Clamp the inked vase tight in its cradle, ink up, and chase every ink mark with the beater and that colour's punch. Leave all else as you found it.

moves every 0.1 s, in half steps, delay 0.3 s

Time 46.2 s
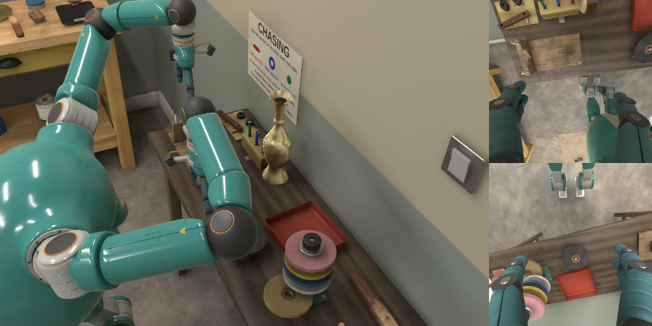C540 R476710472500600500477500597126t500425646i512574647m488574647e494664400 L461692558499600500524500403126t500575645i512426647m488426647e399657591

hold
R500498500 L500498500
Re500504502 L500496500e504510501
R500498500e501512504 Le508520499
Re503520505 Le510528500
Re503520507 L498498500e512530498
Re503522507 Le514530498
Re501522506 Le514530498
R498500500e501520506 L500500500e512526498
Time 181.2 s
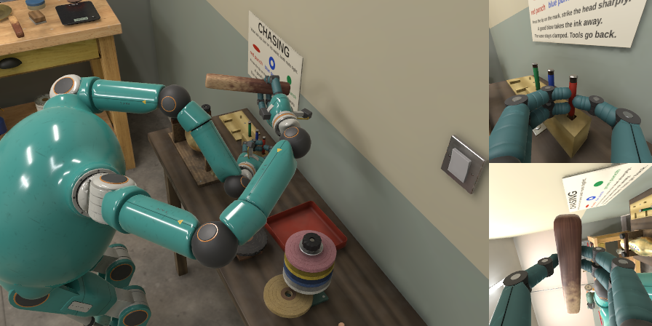C540 R515675533477500597486599496026t500477645i512521646m488521646e485693418 L517753575537508592593499463001t500511629i512493631m488493630e451698554

Lt500487493i500512492m500513491
L500500500500498500500t500496498i500504498m500505498
Lt500501500i500499500m500499500
L500498500t500502500i500498500m500498500
L500496500t500503500i500497500m500496500
L500488500t500504499i500496499m500495499
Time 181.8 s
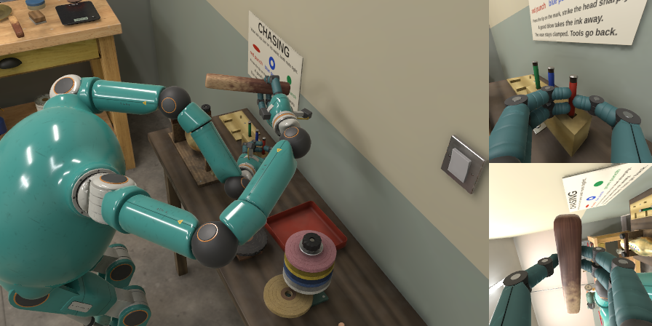C540 R515675533477500597486599496026t500477645i512521646m488521646e485693418 L517753575537508593593499463002t500512630i512493631m488493631e451698554

L500474500500502500500t500509500i500490499m500489500
L500448500500504500500t500506500m500491500
L498424502500506502500t500503500
L497404504497516504500
L495392505497526504500e471382552
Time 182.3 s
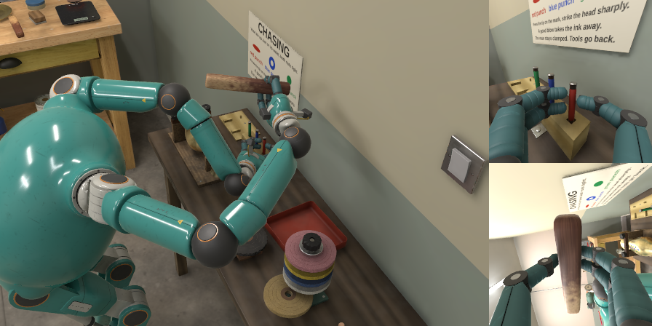C540 R515675533477500597486599496026t500477645i512521646m488521646e485693418 L517749575537508592593499463016t500519630i512486630m488485630e451696554

L492384509495536503500e464382587
R500500502500500500500 L492382513495544505500e452392620
L491384519495550507500e441412642
R500498500 L489392520497552506500e430436655
L488406524497554504500e424462656
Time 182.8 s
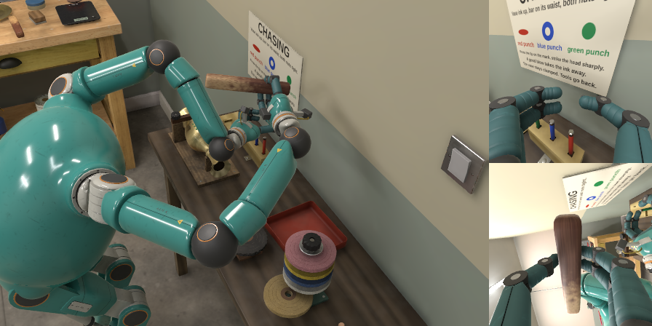C540 R515675533476500597486599497026t500477645i512521646m488521646e485693418 L517722576557512581582501442022t500520629i512481630m488481631e445669566

L488420526497554504500e416486655
L485438530497554504500e411512652
L485454532497554504500e408536643
L486472534498554502500e408558631
L488488535498554500500e409572615
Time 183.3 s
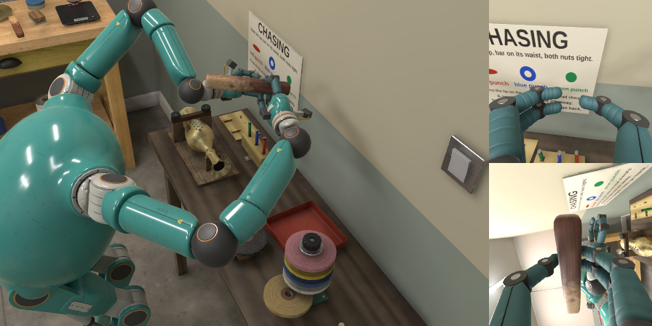C540 R515675533477500597486599497026t500477645i512521646m488521646e485693418 L514697581588519544544502410022t500520629i512481630m488481631e426654606

L488506535498554500500e412574595
L489522533498556500500
L489542529498556498500
L491558529498556498500e448572544
L494576527498556498500e468576535
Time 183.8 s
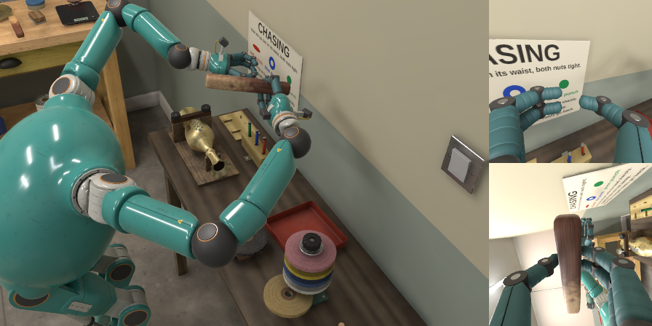C540 R515675533477500597486599497026t500477645i512521646m488521646e485693418 L510693588598520495495500400022t500520630i512481630m488481631e401668639

L496590526496554497500e495566521
L497602520497554495500e519550509
L498608514497552495500e541536498
L498610512495546493500e558536491
L499602508495540495500e560546489
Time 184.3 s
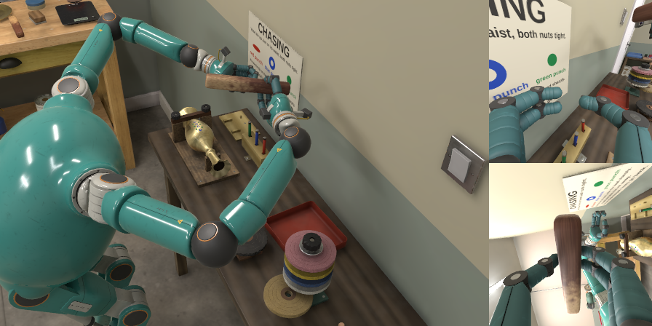C540 R515675533477500597486599496026t500477645i512521646m488521646e485693418 L508712594584518448447499415022t500520630i512481630m488481631e390686650

L499578504497528495500e550542490
L498550500498518498500e536524490
L498522498
hold
hold
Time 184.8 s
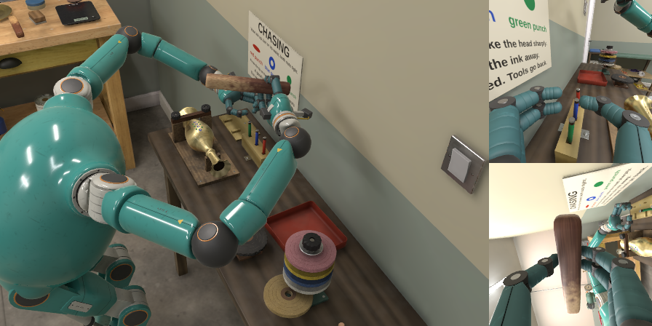C540 R515675533477500597486599496026t500477645i512521646m488521646e485693418 L507737596561512422421500439022t500520630i512481630m488481631e403697648

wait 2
L500508500502502498500
L500518500
L500536498500502498500
L500548498
L500554500500500498500
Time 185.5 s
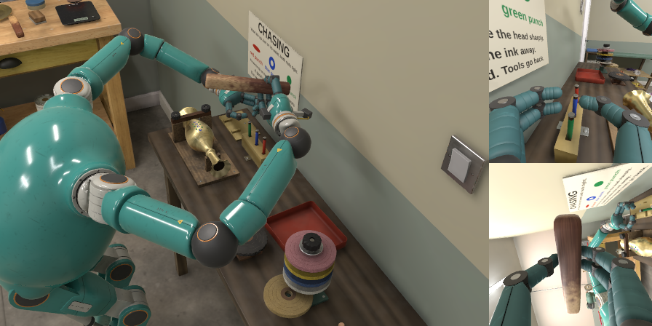C540 R515675533477500597486599497026t500477645i512521646m488521646e485693418 L506739596559512420420501441022t500520630i512481630m488481631e405699647

L500550502
L500538502
L500524500
L500512498
hold
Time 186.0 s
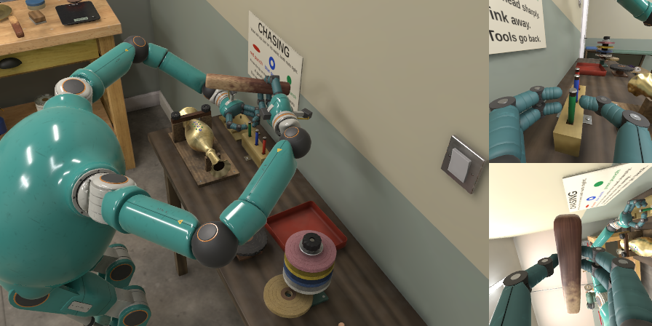C540 R515675533477500597486599497026t500477645i512521646m488521646e485693418 L506751595558512420419502441022t500520630i512481630m488481631e408706646

hold
hold
Lt500494500i500505500m500505500
hold
Lm500505500
Lt500497500i500505500m500505500
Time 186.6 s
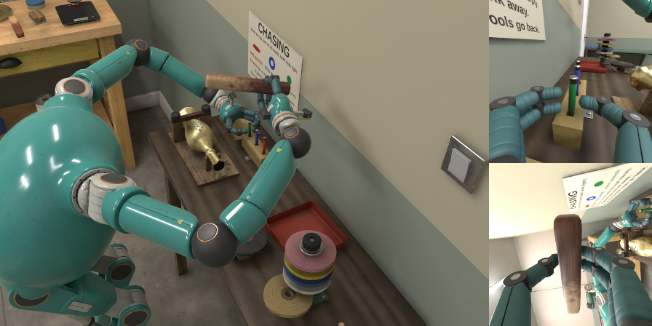C540 R515675533477500597486599497026t500477645i512521646m488521646e485693418 L506755595559512420419502441022t500520630i512481630m488481631e409708646

Lt500498500i500505500m500505500
Lt500497500i500505500m500505500
Lt500497500i500505500m500505500
Lt500496500i500505500m500505500
Lt500500499i500501500m500501500
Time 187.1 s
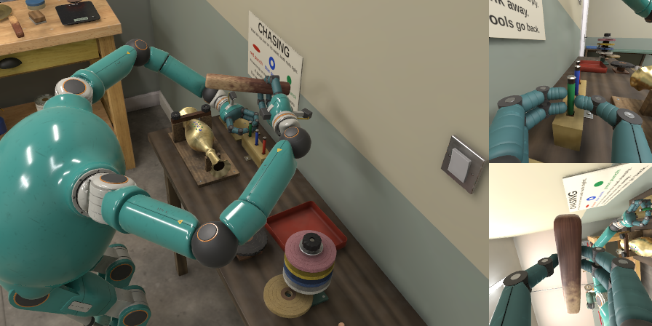C540 R515675533477500597486599497026t500477645i512521646m488521646e485693418 L506755595559512420419502441008t500514630i512488630m488489631e409708646

Lt500493494i500505496m500505496
Lt500486489i500510492m500510492
Lt500482486i500514490m500514490
Lt500483488i500513492
Lt500482488i500514492m500515491
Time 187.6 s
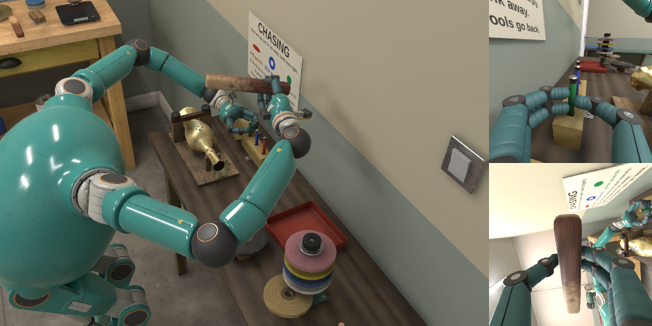C540 R515675533476500597486599497026t500477645i512521646m488521646e485693418 L506755595559512420419502441003t500512629i512491630m488492630e409708646

hold
hold
Lt500483487
R495502505502500500500 L500494500
R487504516504500501500 L500484500
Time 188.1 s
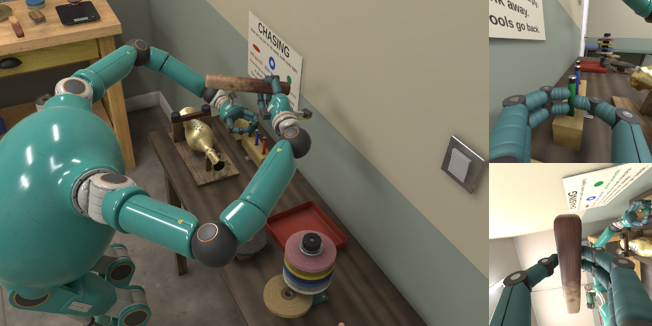C540 R515675533476500597486599497026t500477645i512521646m488521646e485693418 L506755595559512420419502441002t500511629i512492630m488492630e409708646

R474508536508498499500 L498466500
R461514556512498500500 L496446499
R450518573516498501500 L486432496502500498500
R443520578516498499500 L469426491505500497500
R441520580518500499500 L448426484507500495500
R441520580518500499500 L429428478509498493500
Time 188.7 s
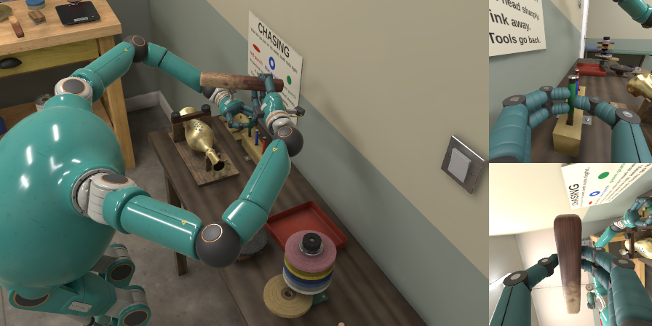C540 R510676540476495597487599502026t500477645i512521646m488521646e488696421 L506748595559512420419502441002t500511629i512492630m488492630e407704647

R443520580518498499500 L413436474509498491500
R445520576516498499500 L405444471509498491500
R455516564514500498500 L400456468511500492500
R469510544510500500500 L396466467512500490500
R482506523506500501500 L400484468511500492500
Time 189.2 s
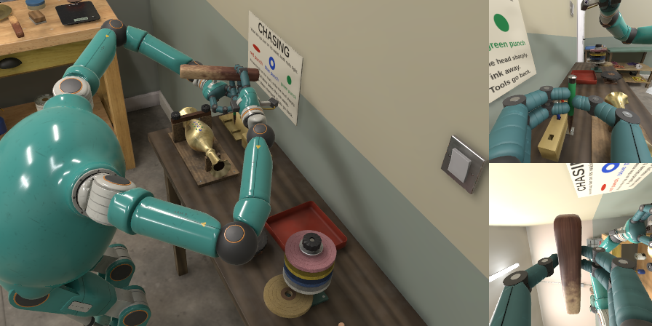C540 R494681562474479594488598519026t500477645i512521646m488521646e497711435 L491729591561514422420510440002t500511629i512492630m488492630e388692651

L411502472511500492500
L434514479509500493500
L463518488
L487516494
hold
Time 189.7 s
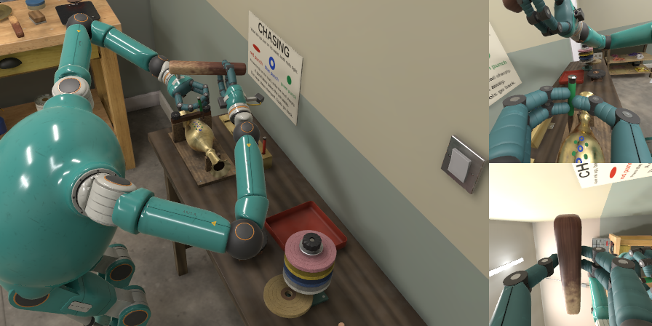C540 R487684572474471592489596527026t500477645i512521646m488521646e500722447 L465722582563517424423523441002t500511629i512492630m488492630e362688651

L500502500
hold
hold
Rt500530486m500475489
hold
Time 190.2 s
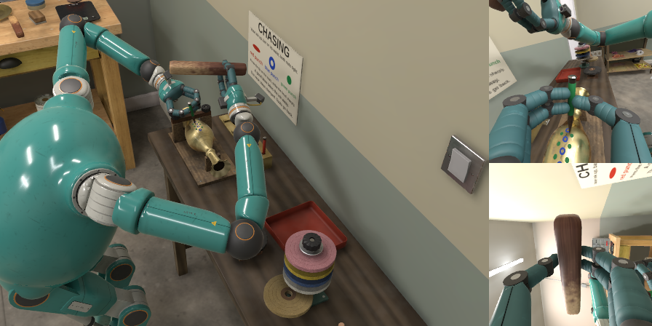C540 R487684572474471592489596527026t500477645i512521646m488521646e500722447 L460725581563517425423525441002t500511629i512492630m488492630e358689651

hold
L500502500
L500506498498500498500
L500510498497502495500
L500512498497502495500
L500512498497502495500m500515489
L500510498
L500510500498500498500
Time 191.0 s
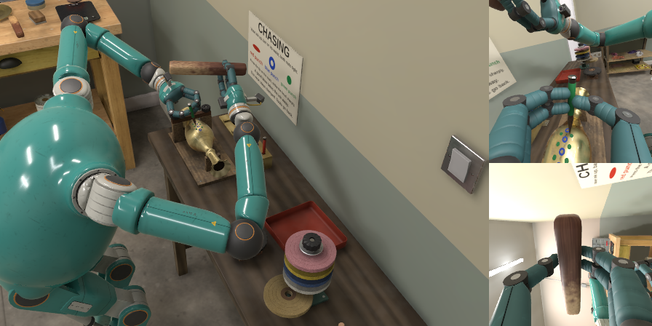C540 R487684572474471592489596527026t500477645i512521646m488521646e500722447 L460726580563515424423526441002t500511629i512492630m488492630e359689651

L500508500
L500506500
L500504500
L500504500
L500500500
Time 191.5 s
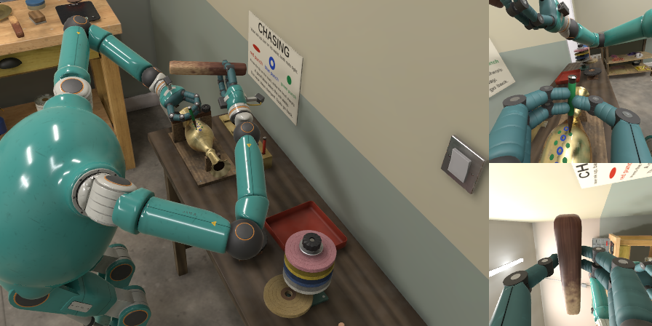C540 R487684572474471592489596527026t500477645i512521646m488521646e500722447 L460728580563512423424527441002t500511629i512492630m488492630e361690652

hold
hold
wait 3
R499500506498496500500 L498494500
R496502512498492498500 L496490499498502500500
R495502515498490498500 L496492499
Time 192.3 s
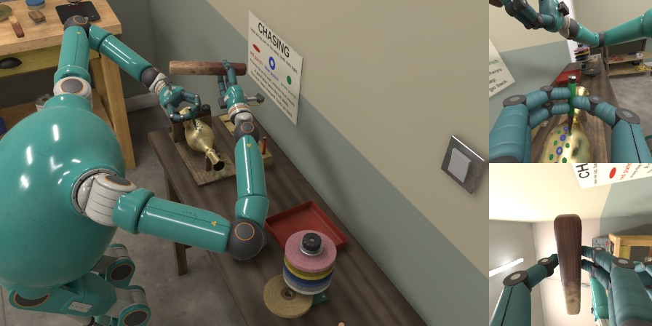C540 R487684572474471592489596527026t500477645i512521646m488521646e500722447 L460728580563512423424527441002t500511629i512492630m488492630e361690652

R495502515498490498500 L496498501498502500500
R495502515496490497500 L497506504
R499524520496490489500 L501510504
R512630553491496454500 L502508502
R520706576491502430500
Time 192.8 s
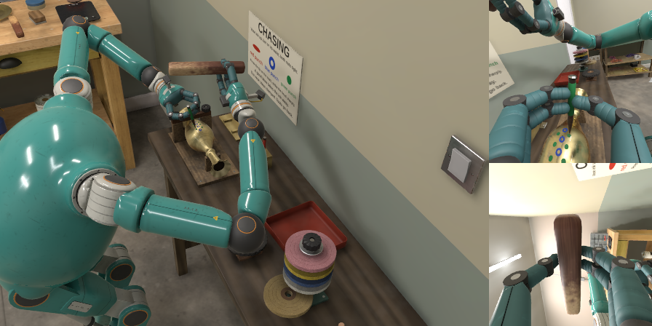C540 R486685576466474590489596524026t500477645i512521646m488521646e501720450 L459727580562511422423526442002t500511629i512492630m488492630e360690651

R499546530498502486500e502510525
R471334469507498556500e507448483
R468326458505496556500
R487434482
hold
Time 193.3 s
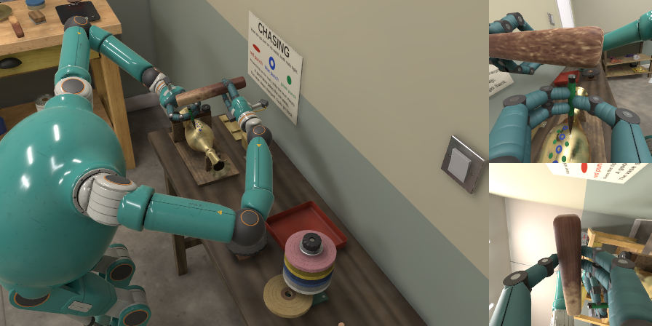C540 R486701584460483590507597521026t500477645i512521646m488521646e501726460 L460729581562511422423526442002t500511629i512492630m488492630e361690652

R502500500502500502500
hold
L500500500500500498500
hold
hold
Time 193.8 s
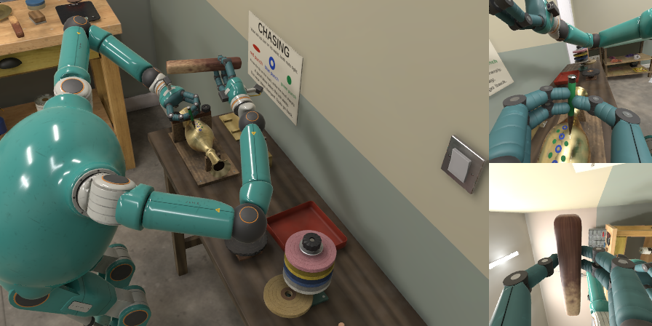C540 R483685581462475589489597522026t500477645i512521646m488521646e502718456 L459729580562511422423526442002t500511629i512492630m488492630e361690652

R496496510496502497500 L497494504498500500500
R493494517492502497500 L495490507494500497500
R491494521490502496500 L492492515491502494500
R491496521490500496500 L491496521487502492500
R491494519490500496500 L490500523483502491500
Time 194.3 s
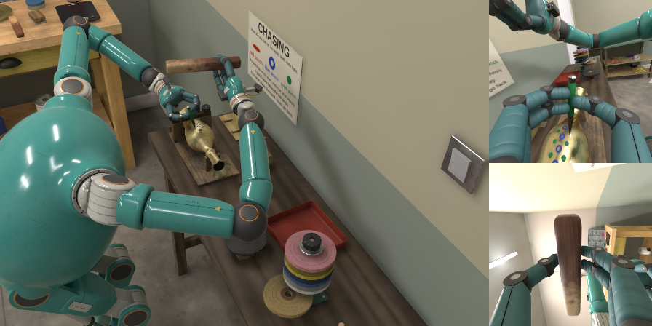C540 R483684582462477590490597521026t500477645i512521646m488521646e502718457 L459728581562509422423526442002t500510629i512492630m488492630e360690651

R491494519490502496500 L492502523483502491500
R491494519490502496500 L496506514
R494516523490500488500 L499510506
R518630537488498451500 L502508500
R533712548487496429500
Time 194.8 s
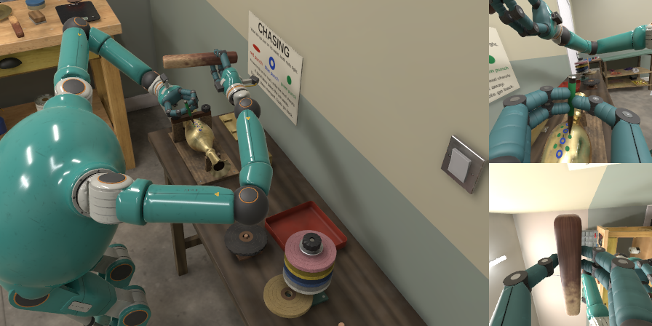C540 R481684587463486592494599513026t500477645i512521646m488521646e503707460 L457727587561495421424524440002t500510629i512492630m488492630e360691652

R504552523498500488500e501514520
R461332492509504556500
R458322483508504554500
R481434491502500523500
hold
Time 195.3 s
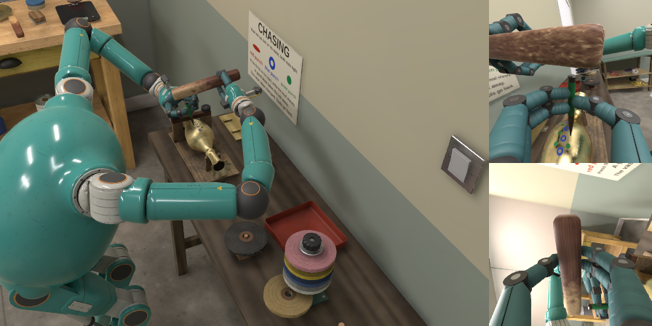C540 R482699594461498592513599508026t500477645i512521646m488521646e503710467 L457728587561495421424524440002t500510629i512492630m488492630e360692652

R504502501500500502500 L502500500
L500500500500500500500
hold
R500500502 L500500502
R497498508496500499500 L497496506496500497500
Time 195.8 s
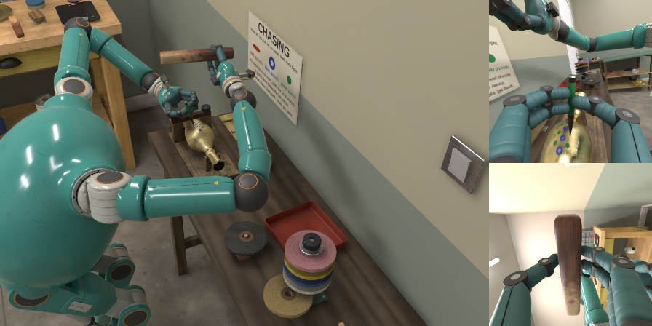C540 R478683593462490592496599509026t500477645i512521646m488520646e503702465 L457728587561495421424524440002t500510629i512492630m488492630e361692652

R494498515494502497500 L492492513492502497500
R491498519492502497500 L488496524487502494500t500484489
R491498521490500496500 L487504532483502491500
R493498521490500496500 L492510523487502492500
R497520520490500488500 L501512506
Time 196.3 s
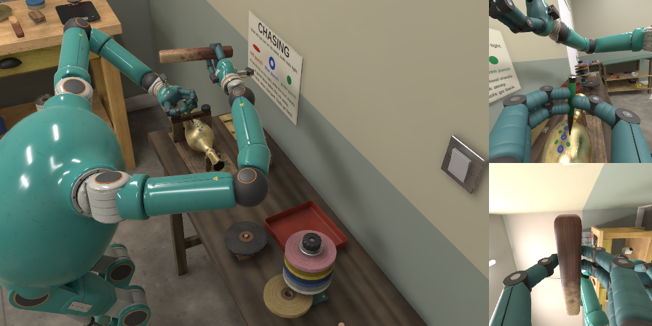C540 R477683595463493593497600507026t500477645i512521646m488521646e503699466 L456727589560491421424523439002t500510629i512492630m488492630e360692652

R525634522487496453500m500476491 L502508498
R543712523487490431500e507560530
R507554517496498487500
R454334511509508554500
R449324502509508554500
